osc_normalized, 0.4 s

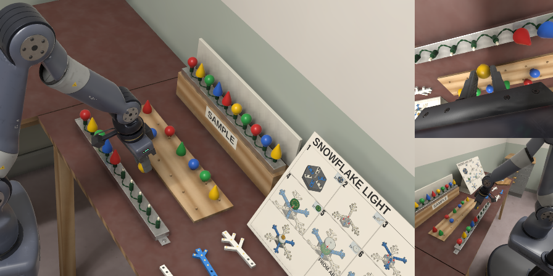R 458 113 890, 29 8 -95, -29 96 -1, 28. Camera 72 -1093 2113, 31 68 -66, 94 -32 11

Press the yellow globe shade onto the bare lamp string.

[-0.251, 0.154, 0.016, 0.002, 0.001, 0.109, 1.00]
